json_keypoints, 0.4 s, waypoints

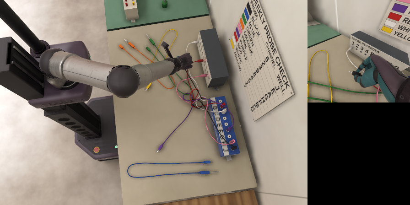R 593 103 76, -11 38 -92, 97 26 0, 0, tips 15 36 124, 16 59 125, 6 45 63, -10 42 56, -22 42 51. Base. Camera 422 -490 1168, 0 33 -94, 99 -14 -5
{"arm": {"points": [606.1, 57.5, 186.4, 583.4, 100.5, 76.2, 603.1, 105.8, 76.1], "thumb": [14.7, 36.3, 123.8], "index": [15.8, 58.6, 125.0], "middle": [6.5, 44.8, 63.0], "ring": [-9.9, 42.2, 55.8], "little": [-21.9, 41.8, 50.5]}, "base": [0.0, 0.0, 0.000]}

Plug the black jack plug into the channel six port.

{"arm": {"points": [603.8, 64.5, 193.0, 588.0, 114.7, 84.6, 608.0, 116.6, 84.5], "thumb": [17.0, 53.2, 117.0], "index": [18.9, 41.9, 118.2], "middle": [6.4, 44.8, 62.8], "ring": [-10.4, 41.7, 56.5], "little": [-21.4, 41.4, 50.7]}, "base": [0.1, 0.0, 0.001]}
